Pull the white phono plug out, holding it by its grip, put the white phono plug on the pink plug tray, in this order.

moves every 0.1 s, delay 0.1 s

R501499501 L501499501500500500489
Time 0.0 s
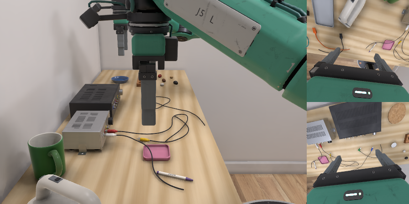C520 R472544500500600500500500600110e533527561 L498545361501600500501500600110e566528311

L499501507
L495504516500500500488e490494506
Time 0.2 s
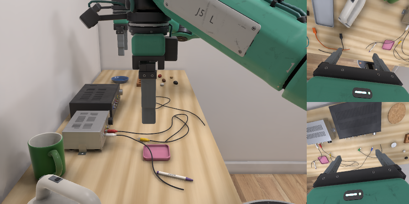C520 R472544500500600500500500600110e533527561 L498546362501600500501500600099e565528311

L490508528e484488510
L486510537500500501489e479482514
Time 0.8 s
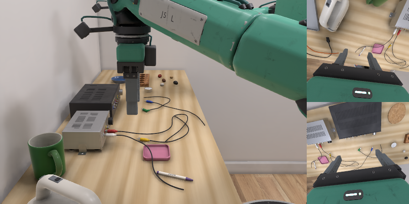C520 R472544500500600500500500600110e533527561 L488553386501600500501500600064e551520322

L482516549
L481515549500500501489
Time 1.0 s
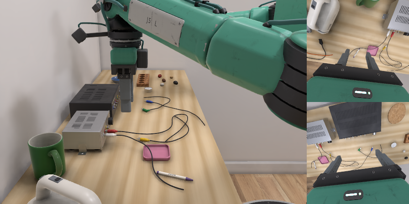C520 R472545500500600500500500600110e533527561 L484557396501600499501500600053e544522329

L482515549
L482515548501499501488
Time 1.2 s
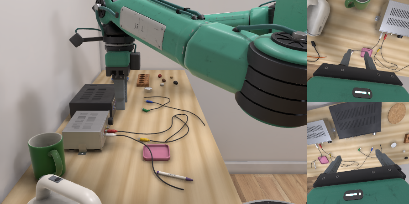C520 R472545500500600500500500600110e533527561 L479561406501600499501501600042e538523338

L483519547
L483524545500500501500
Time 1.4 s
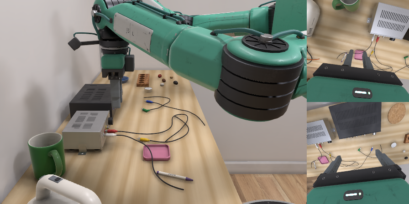C520 R472544500500600500500500600110e533527561 L475565416501600500500500600030e533525346

L486529538e485510535
L489532529
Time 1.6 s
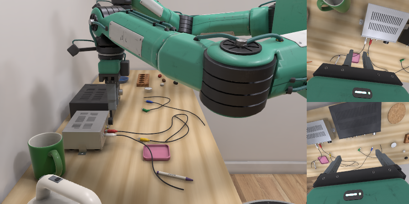C520 R472545501500600500500500600110e533527561 L472571425501600499500501600030e530527354

L493531518
L497526509
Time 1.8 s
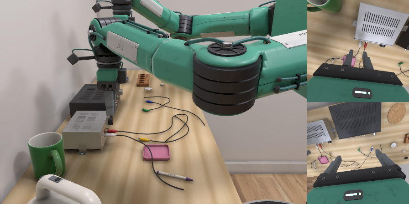C520 R472545501500600500500500600110e533527561 L470578430500600499500501600030e529530358

L500515502
L501506500
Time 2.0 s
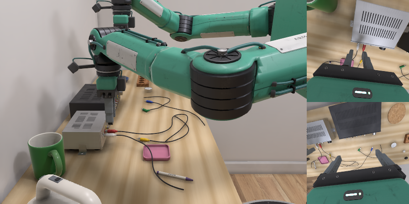C520 R472544501500600500500500600110e533527561 L470582430500600500500500600030e529532359

hold
hold
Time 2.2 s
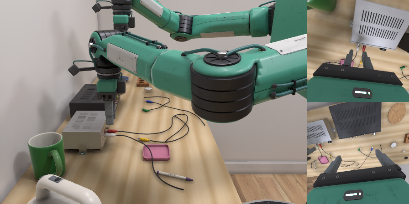C520 R472544501500600500500500600110e533527561 L470582430500600500500500600030e529533359

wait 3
L502497499
hold
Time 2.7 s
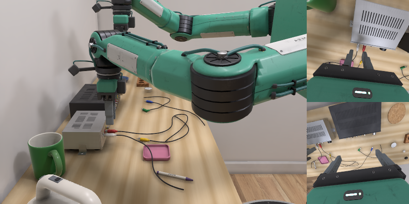C520 R472544501500600500500500600110e533527561 L470582430500600500500500600030e529533358

hold
hold
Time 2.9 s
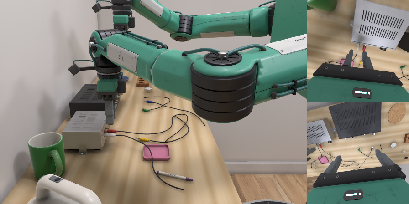C520 R472544501500600500500500600110e533527561 L470582430500600500500500600030e529532358

L500505500500500500485
L499510500
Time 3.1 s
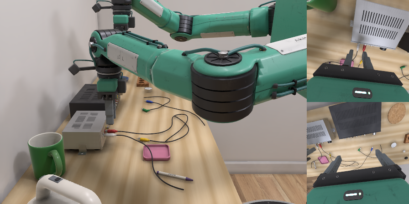C520 R472544501500600500500500600110e533527561 L470582430500600500500500600020e529533358

L498514500
L498515500
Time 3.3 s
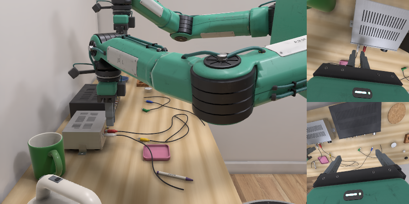C520 R472544501500600500500500600110e533527561 L469585430500600500500500600015e529534359

L499515500
L500514500
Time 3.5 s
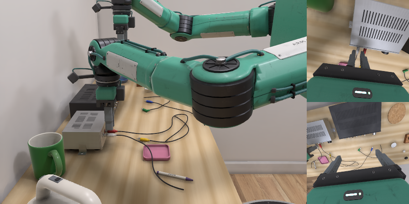C520 R472544501500600500500500600110e533527561 L469589430500600500500500600015e529536359

L500511499
L501509499
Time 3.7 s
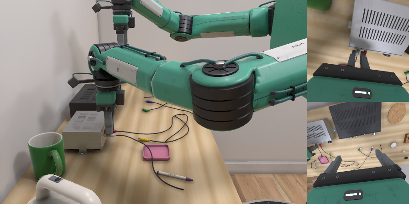C520 R472544501500600500500500600110e533527561 L468592430500600500500500600015e529537360

L501506500
L501504500
